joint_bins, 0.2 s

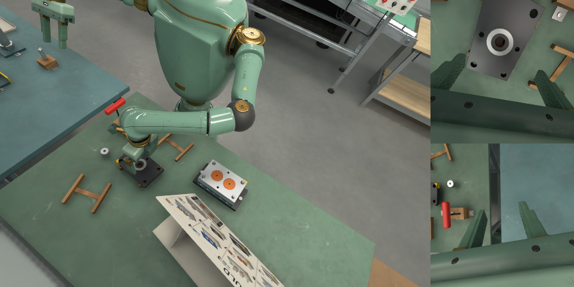R joints 102 64 -65 123 -133 116 9, 465 -272 311, 46 8 -88, 18 -98 0, 51. L joints 93 30 -91 84 -125 103 -63, 541 149 99, 0 -2 -100, -100 -8 0, 109. Torso joints 323. Base. Camera 772 482 798, -52 -20 -83, -54 83 14

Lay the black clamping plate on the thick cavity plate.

128 127 128 128 128 128 128 117 128 114 122 111 131 125 104 252 128 128 128 128
